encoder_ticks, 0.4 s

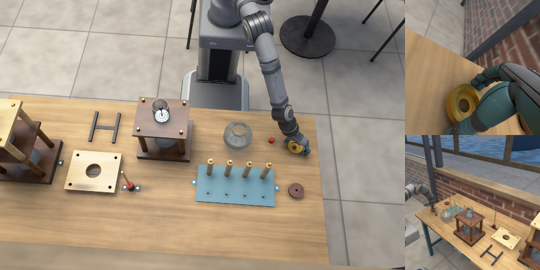R joints -20 77 12 65 54 14 -91, 527 322 17, 0 0 -100, 50 87 0, 75, tips 13 -5 105, 17 83 105, 3 83 105. Torso joints 579. Base. Camera 1095 -57 1206, -45 0 -90, -6 100 3
1820,2926,2184,2793,2666,2211,1013,75,13,-5,105,17,83,105,3,83,105,579,0,0,2048

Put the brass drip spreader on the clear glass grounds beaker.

1818,2926,2182,2790,2665,2213,1016,60,13,2,105,17,73,105,3,74,105,579,0,0,2048
